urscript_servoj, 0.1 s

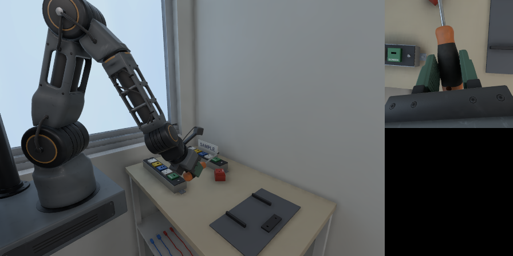R joints 49 14 141 97 30 38, 373 -213 149, 66 1 -75, 5 -100 3, 33. Torso joints 520. Base. Camera -28 -588 438, 70 66 -26, 68 -73 -2
servoj([0.8480, 0.2401, 2.4591, 1.7011, 0.5260, 0.6569])
rq_move(165)
set_torso([0.520])
set_base([0.000, 0.000, 0.0000])

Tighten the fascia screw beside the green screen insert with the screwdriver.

servoj([0.8467, 0.2052, 2.3914, 1.3482, 0.5532, 0.8050])
rq_move(255)
set_base([0.000, 0.000, -0.0001])
